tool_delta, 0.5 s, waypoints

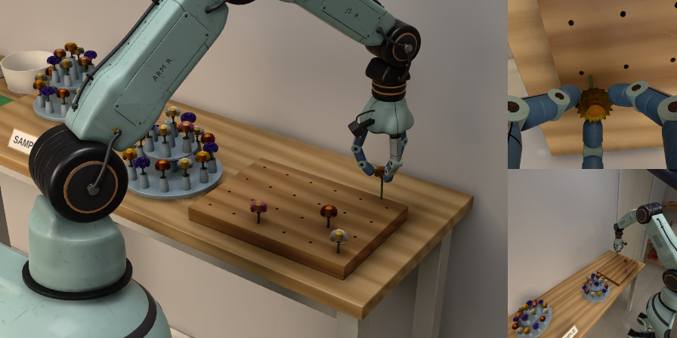R 233 756 1366, 1 100 0, -27 0 96, 27, tips 0 -20 147, 20 12 147, -19 12 146. Base. Camera 1713, 0 48 88, 100 1 0

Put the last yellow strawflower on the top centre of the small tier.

R640614442500500500485t500505498i494496498m504497498 B500500500
